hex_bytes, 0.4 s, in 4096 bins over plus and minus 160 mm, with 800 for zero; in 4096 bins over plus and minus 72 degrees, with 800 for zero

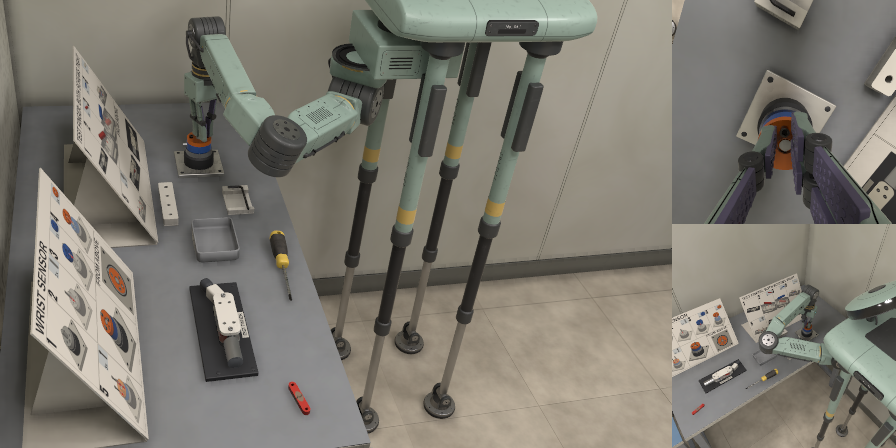R -203 967 1653, 0 100 0, -74 0 -67, 13. Base. Camera 1075, 7 59 81, 99 -11 0

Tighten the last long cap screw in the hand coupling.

8038007FD7FD80633EE43800800800
